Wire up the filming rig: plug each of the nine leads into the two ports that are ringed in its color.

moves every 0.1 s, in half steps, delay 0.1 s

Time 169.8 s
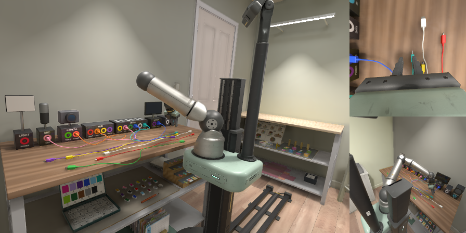C510 R504584587527591533577500436024e463504485

R517526489500512500500
R512518493
hold
hold
hold
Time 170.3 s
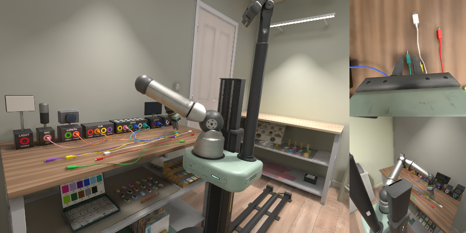C510 R507589585529591530572500430024e462509486

R500516500500494500500
R500530500500488500500
R500530500
R501524498500496500500
R500516500
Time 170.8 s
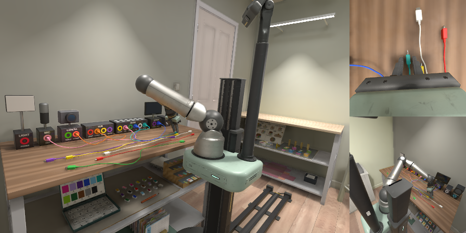C510 R507594585528591532575500434024e462508487

R500508500
R500504500
hold
hold
R500500500500500500476
hold
